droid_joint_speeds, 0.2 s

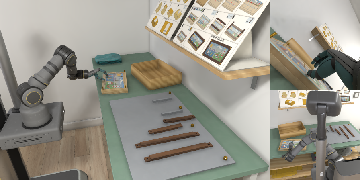R joints -28 52 42 103 55 -97 -44, 458 339 56, 75 -13 -65, 65 -10 76, 20, tips 13 23 104, 17 56 106, 4 55 106. Torso joints 438. Base. Camera 362 -1012 631, 20 87 -45, 97 -24 -3

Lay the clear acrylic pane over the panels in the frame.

[0.02, -0.07, 0.03, 0.03, 0.03, 0.01, -0.03, 0.75, 0.000, 0.000, 0.000, 0.000, 0.000, 0.000, 0.000, 0.000, 0.000, 0.000, 0.000, 0.000, 0.00]
